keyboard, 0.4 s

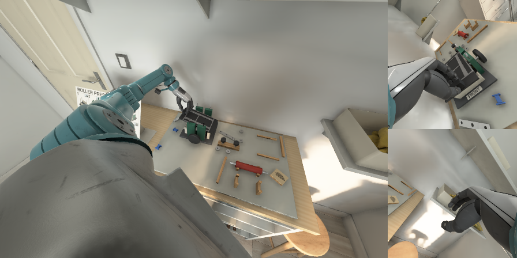R 509 320 -45, 21 88 42, 39 -47 79, 40, tips 15 19 124, 24 74 126, 6 74 125. L -50 473 589, 1 100 2, -95 1 32, 11, tips 15 -33 124, 25 -57 126, 6 -59 126. Base. Head 51 47. Camera 1502, 0 73 68, 100 0 0

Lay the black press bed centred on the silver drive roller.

R> x1 L> a1 f13 s1 x11 thumb 1 -1 -1
